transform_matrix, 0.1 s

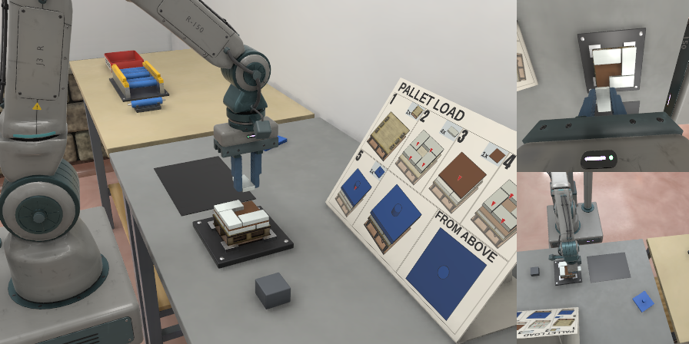R 417 3 98, 0 1 -100, -100 0 0, 25. Base. Camera 88 -769 552, 37 81 -46, 91 -42 0
matrix: 0.003 -1.000 -0.001 0.417 -1.000 -0.003 0.012 0.003 -0.012 0.001 -1.000 0.098; gripper: 0.025
base: 0.000 0.000 0.000

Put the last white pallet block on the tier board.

matrix: -0.003 -1.000 -0.004 0.418 -1.000 0.003 0.004 -0.027 -0.004 0.004 -1.000 0.087; gripper: 0.015
